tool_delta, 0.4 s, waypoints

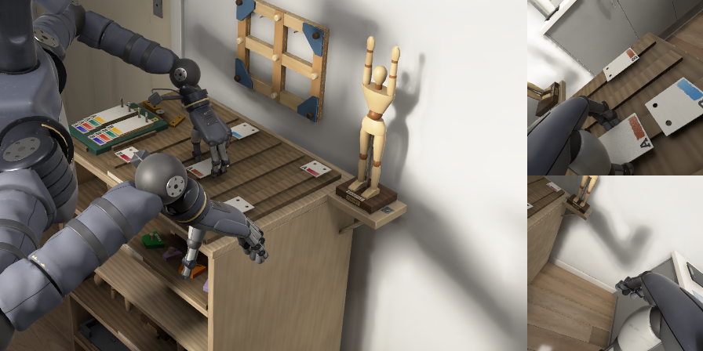R -40 852 1114, 0 100 0, 84 0 55, 96, tips 15 -12 123, 21 106 124, 4 106 125, -13 107 122, -28 104 102. L -92 1076 1773, 0 100 0, -67 0 74, 51, tips 15 -12 124, 24 -79 125, 6 -78 125, -10 -41 58, -21 -40 53. Base. Camera 1109, 2 53 85, 100 -4 0

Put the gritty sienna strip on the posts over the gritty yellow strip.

R500500500 L502523449500500500485t500486499i499507499m500508498r500499497l500499499
